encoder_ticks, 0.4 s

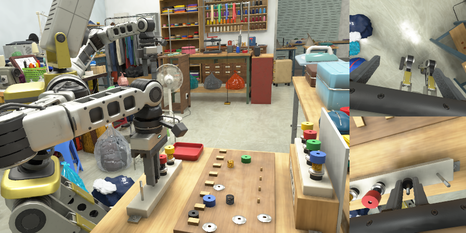R joints 87 116 -78 139 -82 95 -116, 207 -402 47, 0 0 -100, -65 -76 0, 21. L joints 135 44 -110 100 123 -97 52, 404 199 212, 0 0 -100, 0 -100 0, 110. Torso joints 283. Base. Camera 32 -1014 377, 35 89 -27, 92 -38 -6
3037,3371,1161,3631,1114,3129,731,21,3585,2544,793,3180,3449,943,2643,110,283,0,0,2048

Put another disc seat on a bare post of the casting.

3025,3375,1139,3635,1093,3104,729,36,3585,2544,793,3180,3449,943,2643,110,283,0,0,2048
